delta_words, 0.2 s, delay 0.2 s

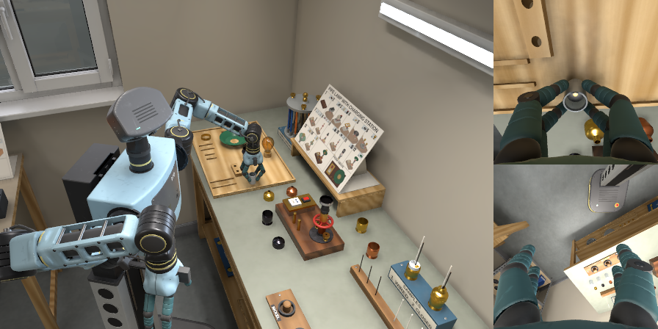R -160 751 523, 0 100 0, 20 0 98, 112, tips 19 -66 131, 19 66 131, -19 66 131, -19 -66 131. L 28 1130 1442, 0 100 0, 97 0 23, 17, tips 19 16 132, 19 -17 132, -19 -18 131, -19 17 132. Base. Camera 1175, 0 59 80, 100 0 0

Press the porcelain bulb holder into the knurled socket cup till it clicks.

R right 0 L close 17t500485492i500523489m500523489r500477489 B500500500
